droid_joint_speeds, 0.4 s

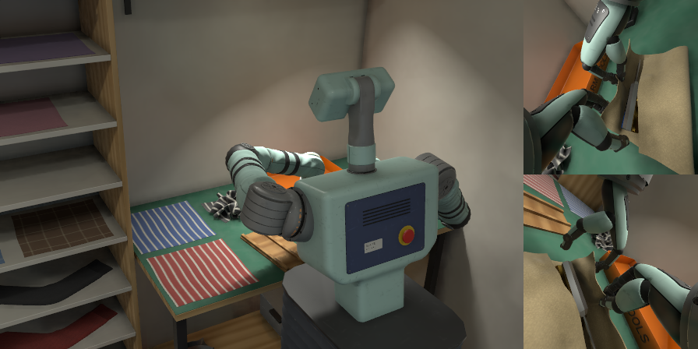R joints 19 47 -9 115 72 -71 17, 500 -247 56, 15 10 -98, 82 54 18, 0, tips 13 32 105, 19 41 105, 4 37 105. L joints 101 8 -94 73 88 -64 78, 478 -166 55, -17 11 -98, -81 56 20, 45, tips 13 -12 104, 18 -71 105, 4 -68 105. Torso joints 198. Base. Camera -899 811 1013, 78 -44 -44, -49 -87 2

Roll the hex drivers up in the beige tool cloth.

[0.00, 0.00, 0.00, 0.00, 0.00, 0.00, 0.00, 1.00, 0.000, 0.000, 0.000, 0.000, 0.000, 0.000, 0.000, 0.000, 0.000, 0.00, -0.03, 0.00, -0.06, -0.03, 0.01, 0.02, 0.60, 0.000, -0.013, 0.000, 0.000, 0.015, 0.000, 0.000, 0.015, 0.000, 0.000, 0.000, 0.000, 0.000]
